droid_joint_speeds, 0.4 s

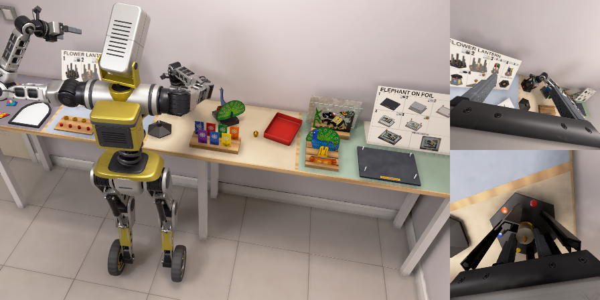R joints 66 16 -77 59 -113 83 -39, 540 -109 50, 0 0 -100, 99 -15 0, 34. L joints 6 83 58 125 -66 86 40, 325 308 529, 74 -45 -51, -26 -88 40, 110. Torso joints 463. Base. Camera -1220 -496 1376, 73 5 -69, 9 -100 3

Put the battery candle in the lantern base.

[0.00, 0.00, 0.00, 0.00, 0.00, 0.00, 0.00, 0.57, 0.00, 0.00, 0.00, 0.00, 0.00, 0.00, 0.00, 0.00, 0.000, 0.000, 0.000, 0.000]
